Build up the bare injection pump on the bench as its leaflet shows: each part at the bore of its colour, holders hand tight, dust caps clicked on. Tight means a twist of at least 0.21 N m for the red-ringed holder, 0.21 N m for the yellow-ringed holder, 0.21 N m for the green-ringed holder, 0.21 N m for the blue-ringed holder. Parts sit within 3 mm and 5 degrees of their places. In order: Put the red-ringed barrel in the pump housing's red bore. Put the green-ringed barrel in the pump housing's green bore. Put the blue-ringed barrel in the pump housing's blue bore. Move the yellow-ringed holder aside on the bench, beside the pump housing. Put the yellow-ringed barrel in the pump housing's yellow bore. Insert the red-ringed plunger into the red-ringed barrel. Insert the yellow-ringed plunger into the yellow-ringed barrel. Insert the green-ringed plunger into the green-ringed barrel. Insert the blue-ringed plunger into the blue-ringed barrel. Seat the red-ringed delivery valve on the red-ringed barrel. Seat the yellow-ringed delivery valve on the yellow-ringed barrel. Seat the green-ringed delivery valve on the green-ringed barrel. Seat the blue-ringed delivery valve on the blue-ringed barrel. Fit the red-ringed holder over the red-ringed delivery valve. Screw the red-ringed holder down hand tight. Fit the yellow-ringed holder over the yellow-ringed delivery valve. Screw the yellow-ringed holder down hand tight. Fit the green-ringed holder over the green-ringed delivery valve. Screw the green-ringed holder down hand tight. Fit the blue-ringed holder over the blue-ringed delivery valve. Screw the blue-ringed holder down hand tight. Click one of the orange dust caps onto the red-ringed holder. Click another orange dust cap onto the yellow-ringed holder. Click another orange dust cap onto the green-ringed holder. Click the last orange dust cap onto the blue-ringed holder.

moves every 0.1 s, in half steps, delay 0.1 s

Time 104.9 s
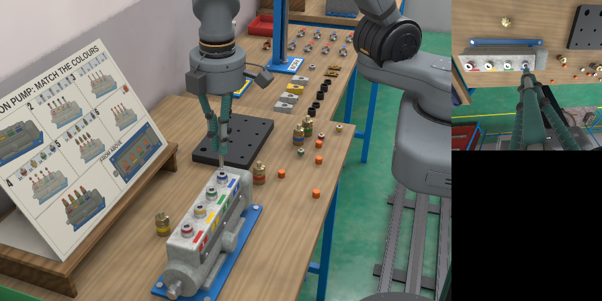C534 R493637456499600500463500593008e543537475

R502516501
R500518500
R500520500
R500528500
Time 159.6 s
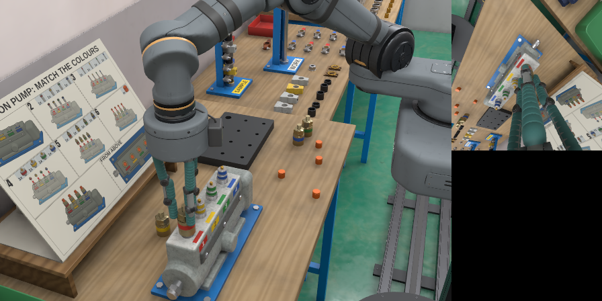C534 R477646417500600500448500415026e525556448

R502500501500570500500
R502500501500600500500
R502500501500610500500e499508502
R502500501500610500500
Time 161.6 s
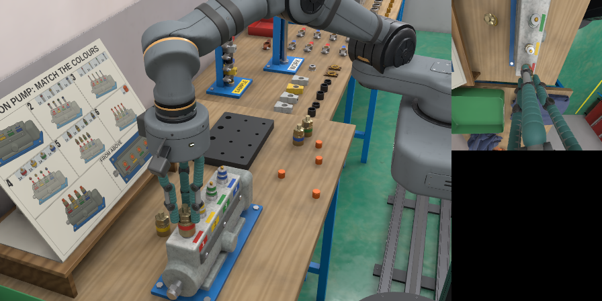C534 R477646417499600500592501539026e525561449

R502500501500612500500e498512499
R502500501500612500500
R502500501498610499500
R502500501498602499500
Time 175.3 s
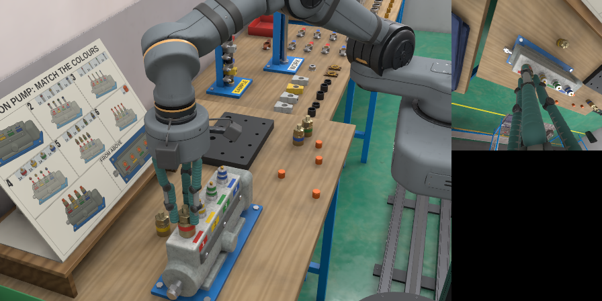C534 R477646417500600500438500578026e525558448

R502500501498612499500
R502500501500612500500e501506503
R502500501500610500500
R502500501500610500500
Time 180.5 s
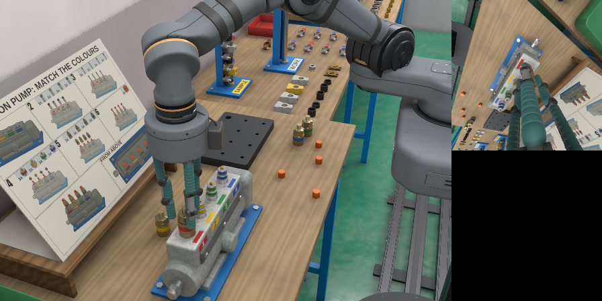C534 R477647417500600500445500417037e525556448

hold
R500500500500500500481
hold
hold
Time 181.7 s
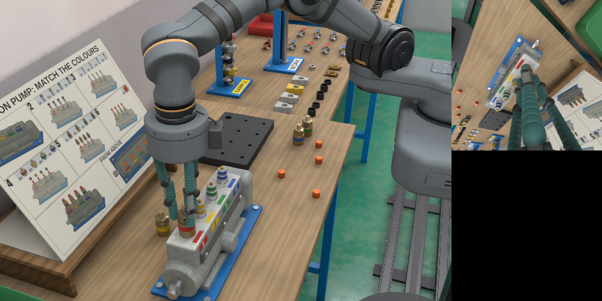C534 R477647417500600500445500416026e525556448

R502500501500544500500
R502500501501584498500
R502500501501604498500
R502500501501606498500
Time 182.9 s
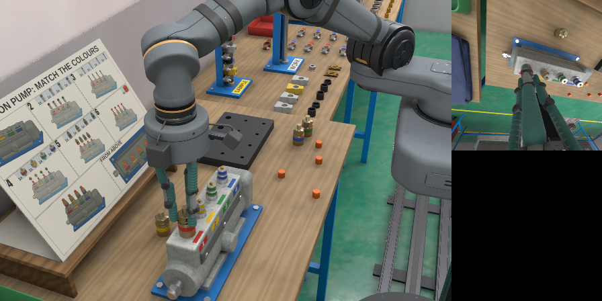C534 R477647417500600500449500586026e525558448

R502500501498606499500e499510504
R502500501499606497500
R502500501498608499500
R502500501500608500500
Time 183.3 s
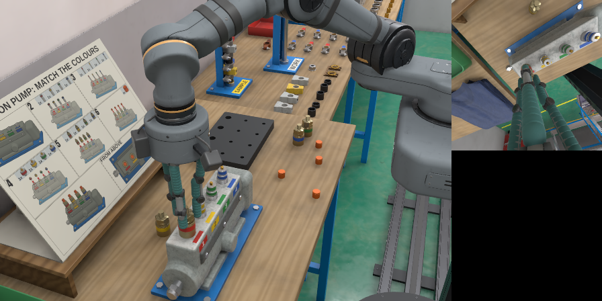C534 R477647417500600500535500594026e525559449

R502500501500606500500
R502500501500606500500
R502500501500608500500
R502500501500608500500e501512503
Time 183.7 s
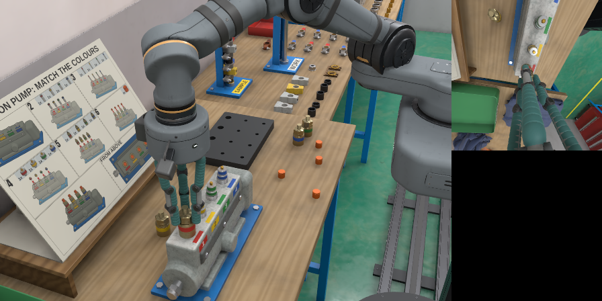C534 R477647417500600500592500540026e525560449

R502500501498608499500
R502500501498602499500
R502500501500586500500
R502500501500566500500
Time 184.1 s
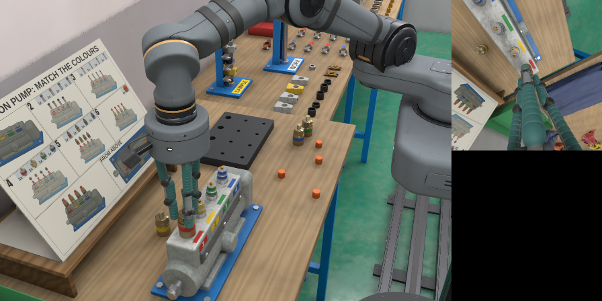C534 R477647417499600500597501475026e525562450

R502500501500552500500
R502500501501540498500
R502500501501524498500
R502500501500512500500
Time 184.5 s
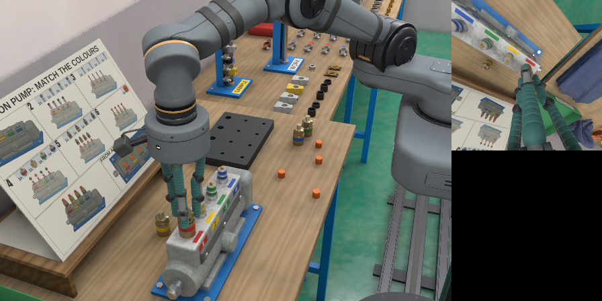C534 R477647417499600500584501445026e525562450

hold
hold
R502500501500504500515
R502500501500504500511
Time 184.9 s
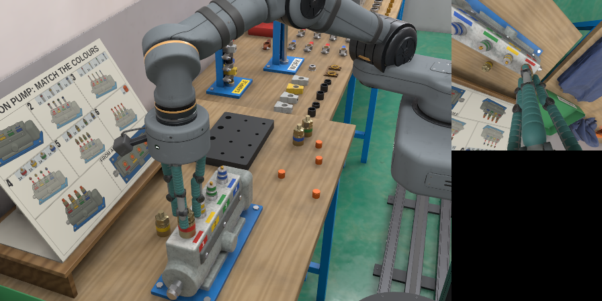C534 R477647417499600500582501443026e525562450

hold
hold
R498500499
hold
hold
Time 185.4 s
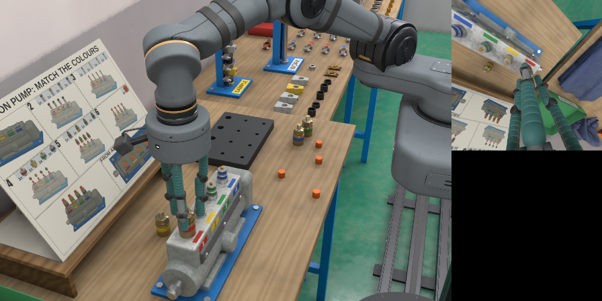C534 R477647417499600500581501442037e525562450

R499474504
R495448507500494500504
R488440523500470500500
R480452539501444498500
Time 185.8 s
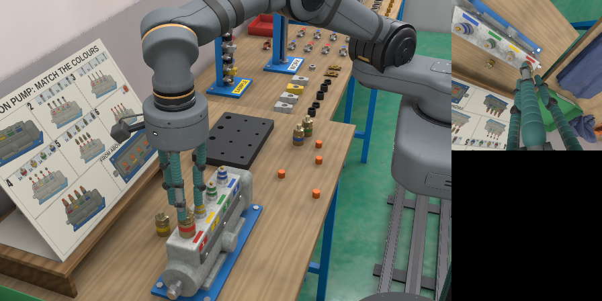C534 R476640418499600500584501446039e526560450

R472476554501430498500
R469500559500424500500
R470522560500424500500
R472536556500424500500
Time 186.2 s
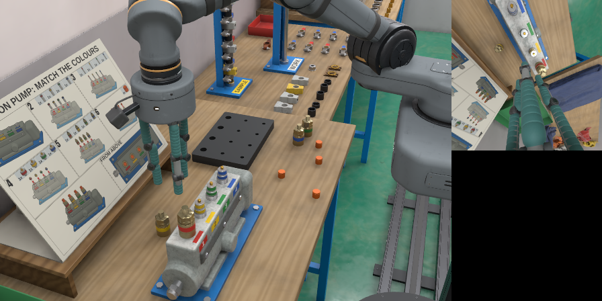C534 R470637431500600500600500502041e523557457

R474546548500424500500e484526528
R476552544500422500500
R479554541499422502500
R480558539499424502500
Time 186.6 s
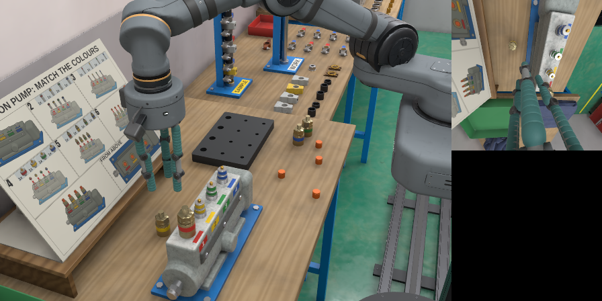C534 R465648441500600500582500557041e519562463

R482560534499424502500
R482562534500424500500
R482560532500428500500
R484556526499434502500
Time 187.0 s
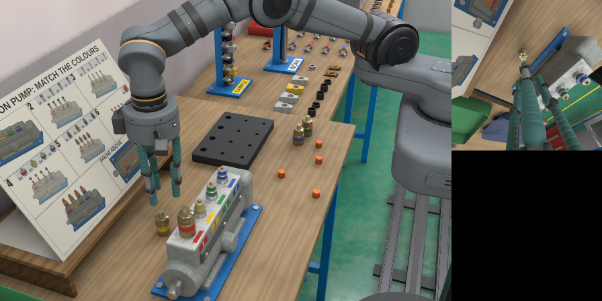C534 R462660448501600500545500589041e516567465

R488548523501452503500
R492536516499474502500
R495518507499488502500
R499506504
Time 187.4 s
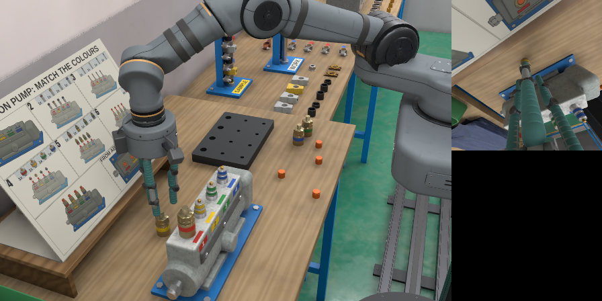C534 R460669452500600500516500599041e513573467

hold
hold
R500522500500502500500
R500544500500504500500
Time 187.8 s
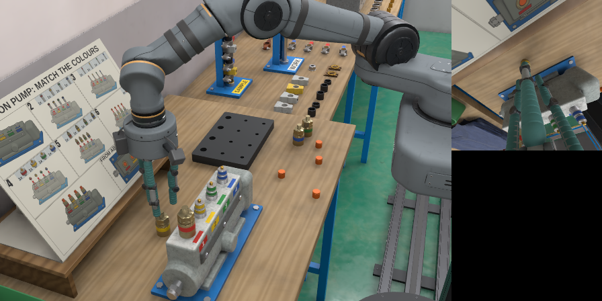C534 R459670453499600500515500599041e513573468

R500548500
R500536500
R500522500500500500500
R498510499
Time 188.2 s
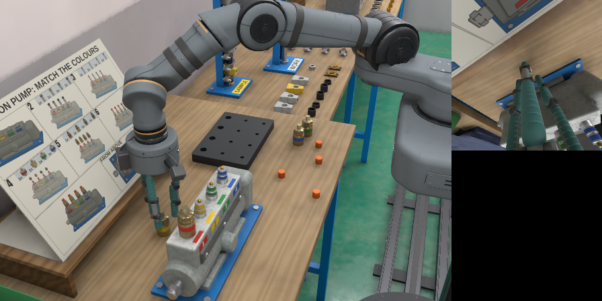C534 R460679453500600500517500599041e511579467

R498504499
hold
R500500500500500500477
hold
hold
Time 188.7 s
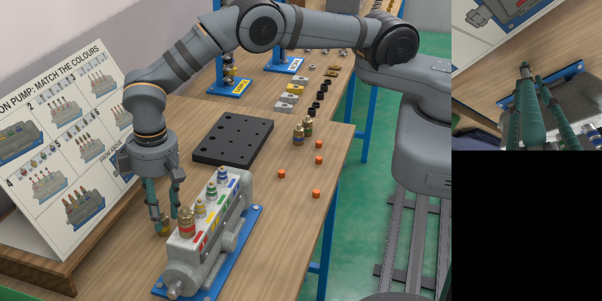C534 R459680453500600500517500599040e510579467

hold
hold
hold
hold
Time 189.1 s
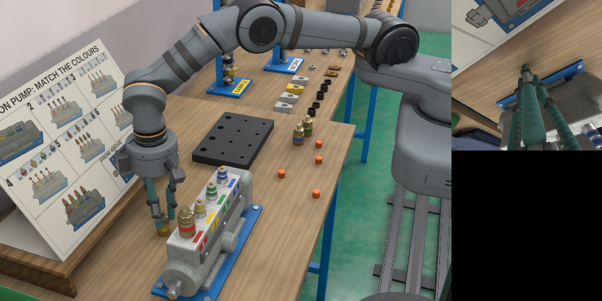C534 R459680452500600500517500599026e510579467

hold
hold
hold
R503472499500494500500e509486503
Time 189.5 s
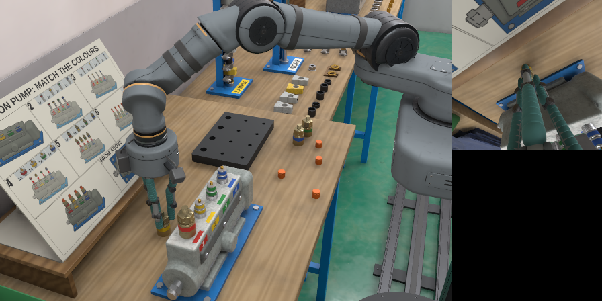C534 R459680453500600500517500599026e510579467

R503448499500482500500e513472505
R505438498500458500500
R506446494500436500500
R508452490500426500500
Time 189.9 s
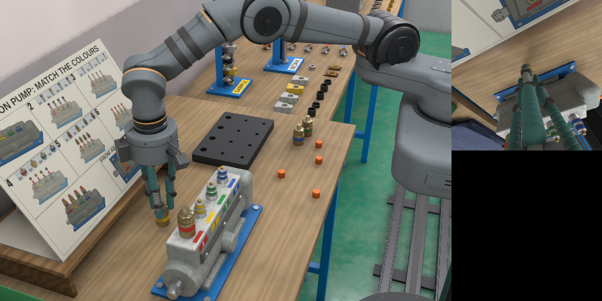C534 R460670452499600500494500600026e513572468

R512452489501424498500
R513452488501424498500
R515454486501424498500
R516456484502424501500
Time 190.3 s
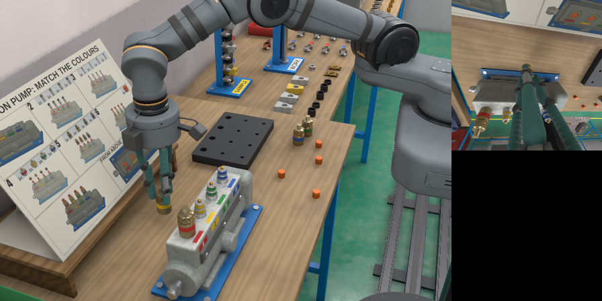C534 R462659449500600500441500581026e516565466

R519458481500424500500
R521458482501424498500
R522460480501424498500
R523462478500424500500e518478491
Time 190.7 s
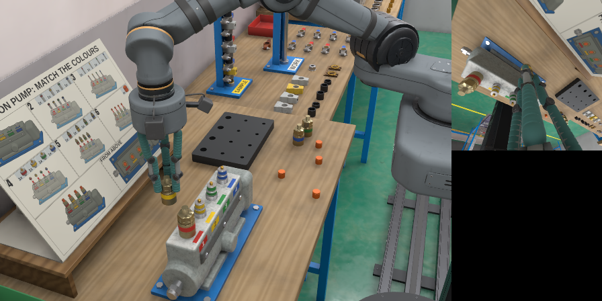C534 R466650446500600500407500536026e520558465

R526462475500424500500e522482493
R528464476500424500500
R528468474500424500500
R529472472501424498500
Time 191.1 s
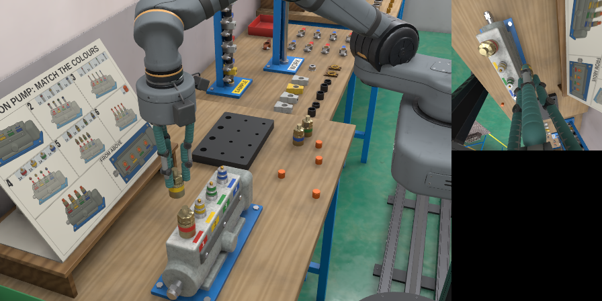C534 R472642440499600500402499479026e526553463

R530472470503424499500
R532476469502424501500
R532480469500428500500
R528486474501450498500
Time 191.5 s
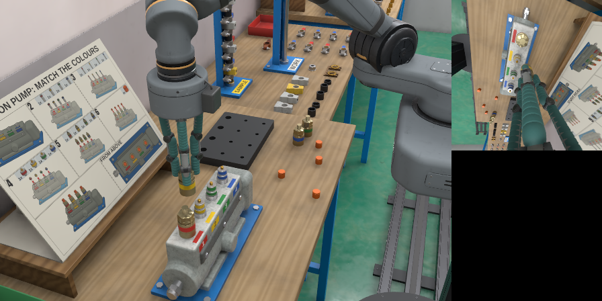C534 R478637433499600501429500430026e530549460

R523492478501474498500
R513496488500490500500
hold
hold
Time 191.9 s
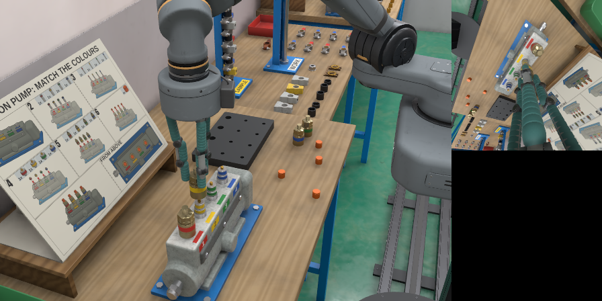C534 R482635430500600501443500418026e532548459

hold
hold
hold
R500508500
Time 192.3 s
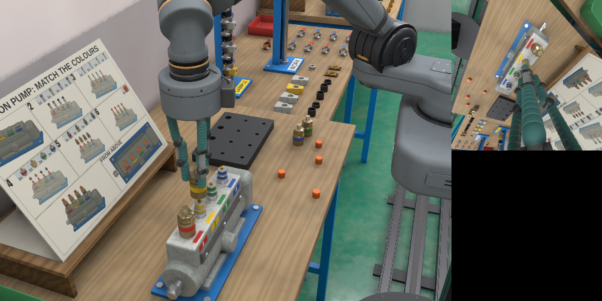C534 R482635430500600501443500418026e532548459

R500516500
R500518500
R500518500
R500520500
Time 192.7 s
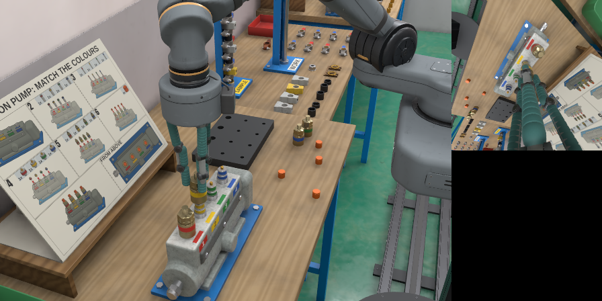C534 R482639430500600501443500418026e531549458

R500524500
R500524500
R500520500
R500514500
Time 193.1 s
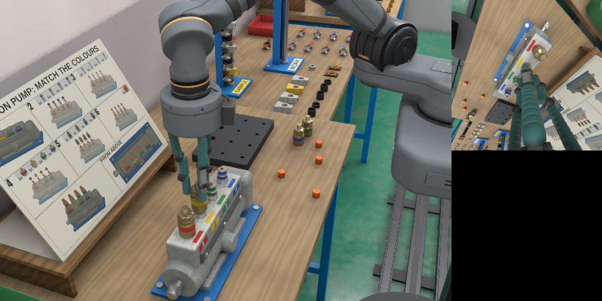C534 R482644430500600501443500418026e530551458

R500510500
hold
hold
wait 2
R500502500500546500500
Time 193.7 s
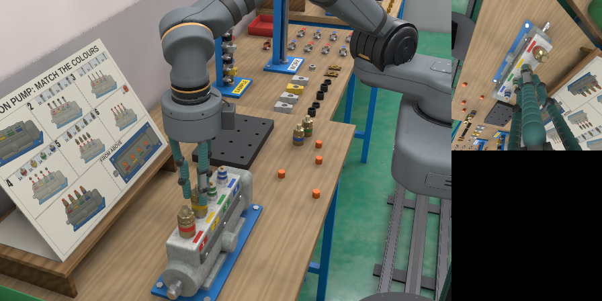C534 R482645429500600500443500418026e530551458

R500502500500592500500e499512502
R500502500500610500500
R500502500498610499500
R500502500498610499500
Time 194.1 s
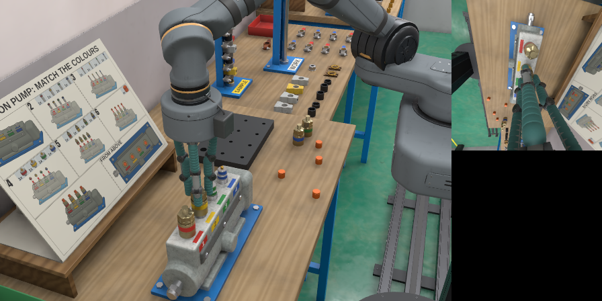C534 R482645430500600501405500469026e530553458

R500502500500612500500
R500502500500610500500
R500502500500610500500
R500502500500610500500
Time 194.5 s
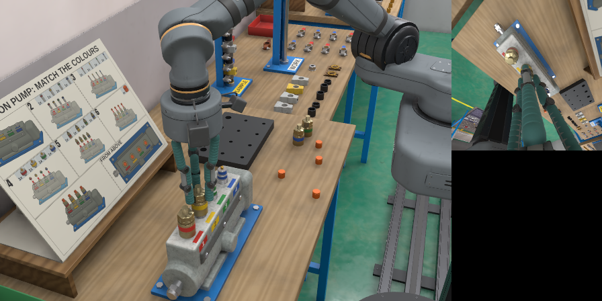C534 R482645429500600500413500549026e530553458

R500502500500612500500
R500502500500612500500e504510506
R500502500500610500500
R500502500500610500500
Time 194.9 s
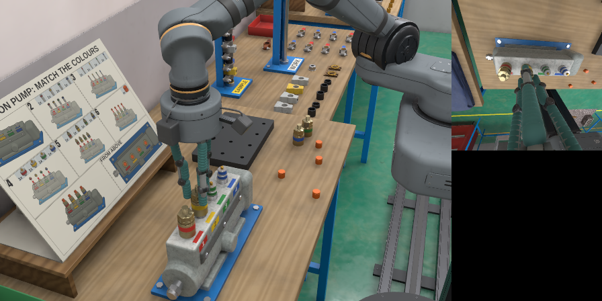C534 R482645430500600500478500597026e530555459

R500502500500612500500
R500502500500610500500
R500502500500610500500
R500502500500610500500
